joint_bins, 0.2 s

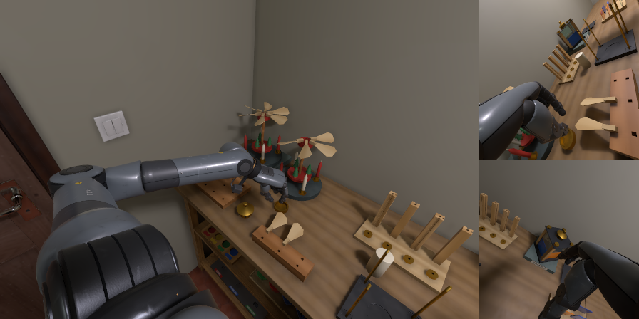R joints 63 93 -48 110 -98 67 -142, 549 -256 1149, 0 0 -100, 100 0 0, 96, tips 17 -13 122, 29 106 123, 6 107 125, -18 107 121. L joints -22 74 9 117 88 -40 -31, 494 406 951, 22 -2 -98, -78 60 -19, 5, tips 17 -31 124, 25 -62 125, 6 -44 75, -13 -40 66. Torso joints 704. Base. Head 54 36. Camera 102 71 1474, 48 65 -59, 81 -59 0

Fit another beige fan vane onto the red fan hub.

128 128 128 128 128 128 128 255 128 128 128 128 128 128 128 128 128 128 128 128 133 124 122 123 145 116 87 14 128 128 128 128 128 128 128 128 128 128 128 128 128 128 128 128 128 128
